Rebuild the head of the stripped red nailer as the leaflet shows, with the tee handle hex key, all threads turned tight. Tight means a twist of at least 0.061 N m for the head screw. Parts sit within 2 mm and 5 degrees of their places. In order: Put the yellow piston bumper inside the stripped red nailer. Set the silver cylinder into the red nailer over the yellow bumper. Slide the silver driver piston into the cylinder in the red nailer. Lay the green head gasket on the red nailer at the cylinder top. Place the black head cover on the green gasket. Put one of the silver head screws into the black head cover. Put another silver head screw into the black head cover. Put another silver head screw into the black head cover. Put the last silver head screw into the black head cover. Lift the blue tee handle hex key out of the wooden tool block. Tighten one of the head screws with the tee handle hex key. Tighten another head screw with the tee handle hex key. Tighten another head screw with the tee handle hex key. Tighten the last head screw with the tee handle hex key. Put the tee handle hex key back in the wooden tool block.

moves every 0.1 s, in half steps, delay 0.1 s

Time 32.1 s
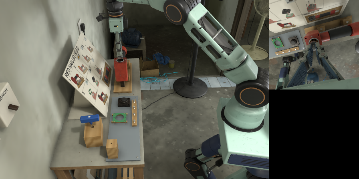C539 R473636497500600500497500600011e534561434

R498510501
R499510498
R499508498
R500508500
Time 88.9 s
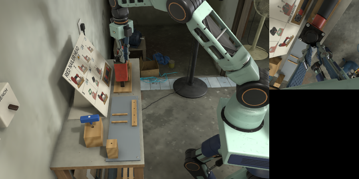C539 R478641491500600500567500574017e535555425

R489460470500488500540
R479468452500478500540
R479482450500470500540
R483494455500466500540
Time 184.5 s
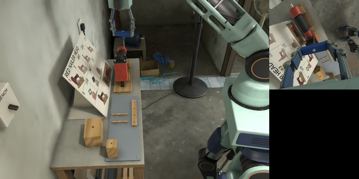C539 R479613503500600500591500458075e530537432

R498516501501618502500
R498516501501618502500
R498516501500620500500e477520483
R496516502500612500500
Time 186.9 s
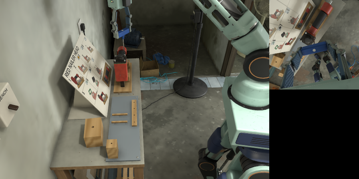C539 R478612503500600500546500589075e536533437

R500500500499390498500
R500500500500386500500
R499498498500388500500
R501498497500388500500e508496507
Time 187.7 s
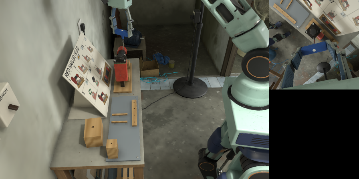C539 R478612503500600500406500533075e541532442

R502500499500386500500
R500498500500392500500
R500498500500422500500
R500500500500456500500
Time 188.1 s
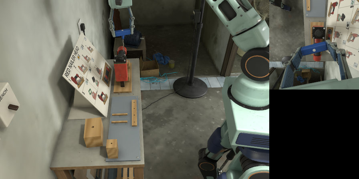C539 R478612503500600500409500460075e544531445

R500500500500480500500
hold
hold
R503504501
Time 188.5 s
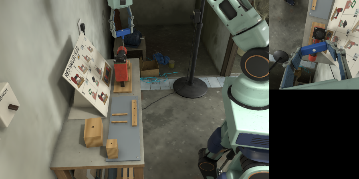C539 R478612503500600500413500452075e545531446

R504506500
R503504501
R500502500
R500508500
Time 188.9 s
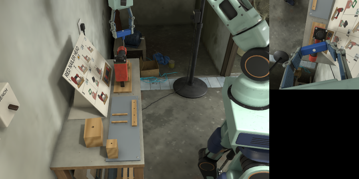C539 R478613503500600500412500452075e545531446

R500512500499508498500
R500510500500548500500
R500510500500592500500
R497510499500612500500
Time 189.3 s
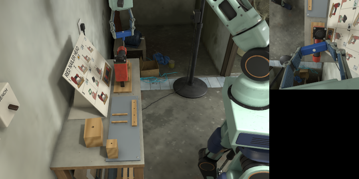C539 R479614503499600500401499485075e544531445

R497510499501618497500
R497510499501616497500
R498510501500618500500
R499510503500620500500e478506480
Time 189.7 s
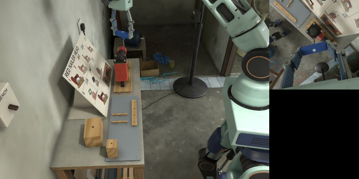C539 R478614503500600500427500568075e540532442

R498510501500618500500
R498510501502616499500
R498510501502616499500
R499510503500618500500
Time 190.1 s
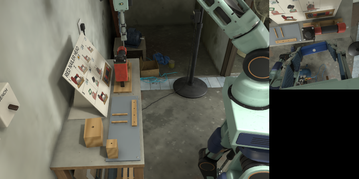C539 R478614503500600500506500600075e536533438

R499510503500618500500
R498510501502616499500
R498510501502618499500
R501510502502618499500
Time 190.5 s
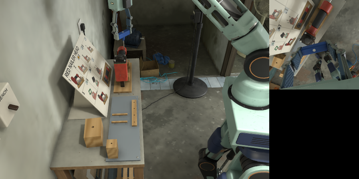C539 R478614503500600500581500558075e533535435

R501510502502620499500
R501510502502620499500e478514480
R501510502502616499500e478516480
R501510502502618499500e479514482
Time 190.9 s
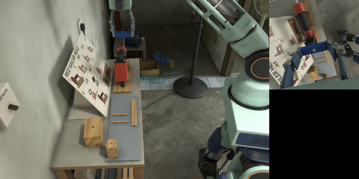C539 R478614503500600500596500473075e530537432

R500512500502618499500
R500512500502618499500
R500512500502618499500
R500512500501620497500
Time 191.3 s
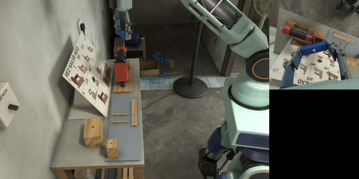C539 R479614503499600500540500408075e526539429

R500512500499610498500
R500512500502568499500
hold
R500512500501504497500
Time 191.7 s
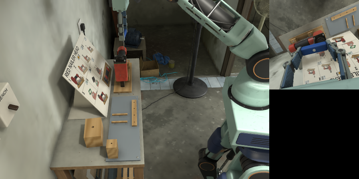C539 R479614503500600501488501401075e525541428

hold
hold
R498498501
R498486501499492498500
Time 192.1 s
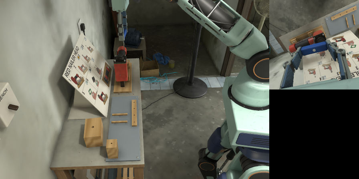C539 R478614503500600500488500401075e524541428

R498484501500452500500
R502484499501410502500e510486506
R502494499500390500500e512488505
R498502501499388498500
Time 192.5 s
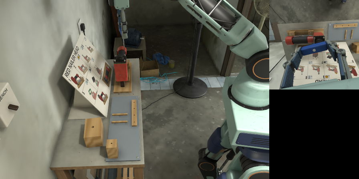C539 R478612503500600500544500410075e527539429

R499502503499390498500
R500498500498388501500
R499498498498388501500
R498500501500390500500
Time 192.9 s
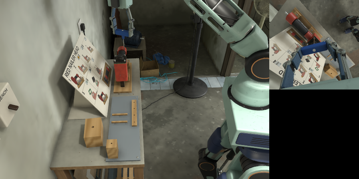C539 R478612503500600500597500474075e530537432

R498500501500388500500e509494509
R499500498500386500500
R500500500499386498500
R500500500499388498500
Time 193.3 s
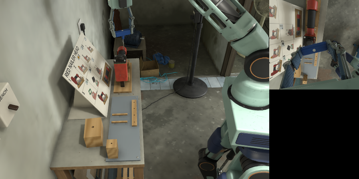C539 R478612503500600500583500556075e533535435

R500500500500388500500
R499500498500388500500
R499500498500388500500
R499500498499388498500
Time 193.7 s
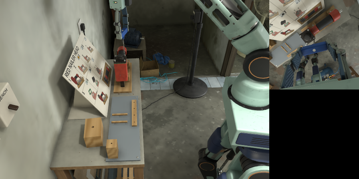C539 R478612503500600500512500599075e536533438

R502500499499386498500
R502500499500386500500
R500500500500388500500
R500498500500388500500e509498509
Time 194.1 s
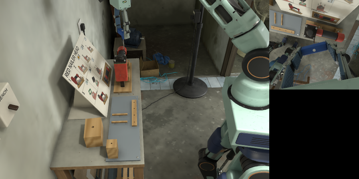C539 R478612503500600501433500574075e540532441

R502500499499386498500
R501500497499388498500
R503498501500388500500
R501498502498394501500
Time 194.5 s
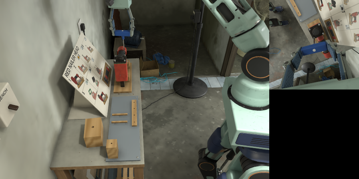C539 R478612503500600501400500497075e542532443

R500500500498422501500
R500502500500454500500
R500500500500480500500
hold
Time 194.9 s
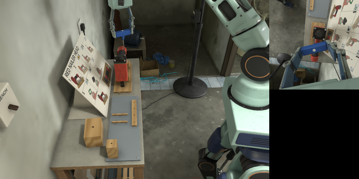C539 R478612503500600500410500457075e544532445

hold
hold
R500502500
R503502501502498499500
R503502501
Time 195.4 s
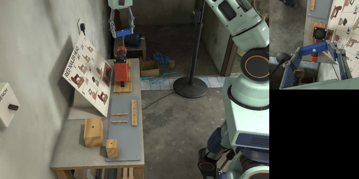C539 R478613503500600500410500457075e544532445

R500502500500500500500
R500508500
R500512500500508500500
R500512500500550500500
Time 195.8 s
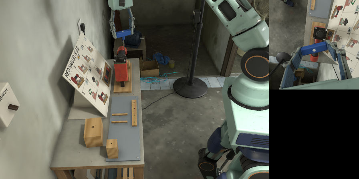C539 R478613503500600500410500457075e544532445

R498514501500594500500
R498514501500614500500
R496516502500618500500
R496516502500616500500
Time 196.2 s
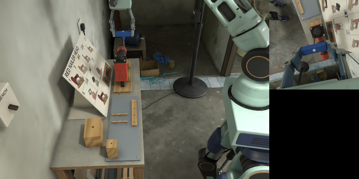C539 R479613503500600500403500525075e541532443

R496514502500616500500
R496514502503618501500e479502477
R496514502503618501500e477504478
R496514502503618501500e479506482
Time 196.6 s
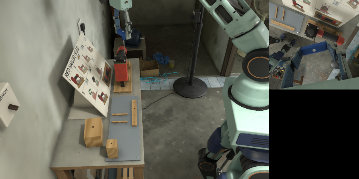C539 R478613503500600500458500591075e537533439

R496514505503616501500e483506484
R497514504503620501500e483506484
R498514505503618501500e483506484
R498514505503616501500e483506484
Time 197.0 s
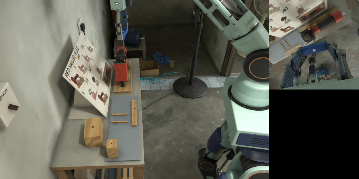C539 R478614503500600499544500590075e534535436

R498514505503618501500e482508482
R498514505502618499500e482510482
R500514504504618498500
R500514504504618498500
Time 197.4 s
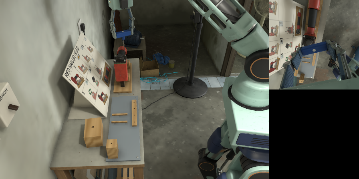C539 R478614503500600499597501523075e531537434

R502514504504620498500
R502514504504618498500
R501514502504618498500
R501514502502618499500
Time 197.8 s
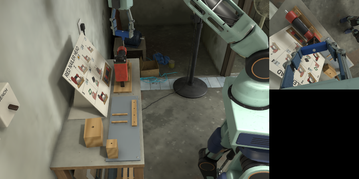C539 R478614503499600499578500438075e528538431

R501514502501618497500e477520483
R501514502501618497500e476524483
R500514500501608497500
R500514500501566497500
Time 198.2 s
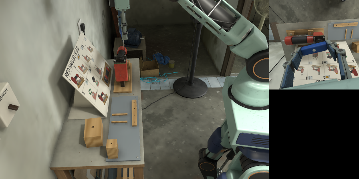C539 R478614503499600500502500400075e524542428

R500514500501526497500
hold
hold
R498502501
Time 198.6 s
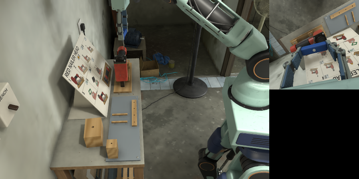C539 R478614503499600500482500402075e524542427

R497490499499492498500
R497488499499452498500
R500492500500410500500
R501500502500392500500
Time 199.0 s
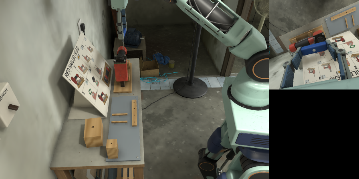C539 R478612503500600500507500400075e525541429

R499500503500390500500
R499500503500390500500
R498498501500388500500e509492509
R500498500500388500500
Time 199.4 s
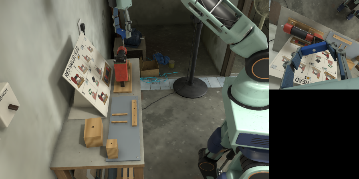C539 R478612503500600500579500439075e528538431

R499500498499386498500
R500500500499386498500
R498500501500388500500
R500500500500388500500
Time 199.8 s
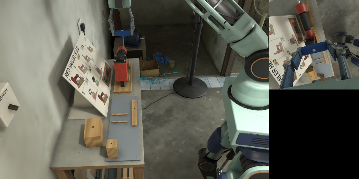C539 R478612503500600500598500521075e532536434

R502500499499388498500
R499500498499388498500
R499500498500388500500
R500500500498388501500e512494510
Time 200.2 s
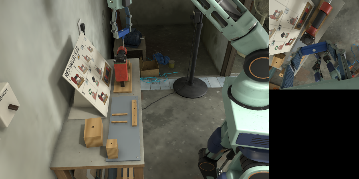C539 R478612503500600500548499588075e535534437

R500498500497388499500
R500500500499386498500
R501500497500388500500
R504500498500388500500
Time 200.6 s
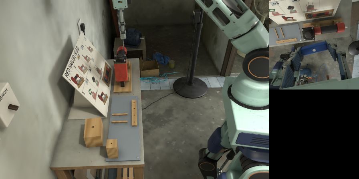C539 R478612503501600500465500594075e538533439

R502500499500388500500
R500500500500388500500
R500500500500388500500
R502498499500388500500
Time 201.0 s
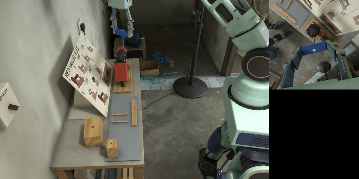C539 R478612503500600500406500535075e541532443

R502500499500392500500
R502500499500422500500
R501500502499454498500e499504503
R500498500500480500500
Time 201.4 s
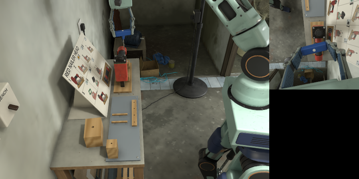C539 R478612503500600500405500468075e543531444

R499500498500494500500
hold
R500500500
hold
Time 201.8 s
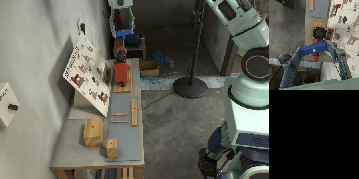C539 R478612503500600500407500462075e543531444

R502502499
R501506497
R499510498
R499514498500508500500
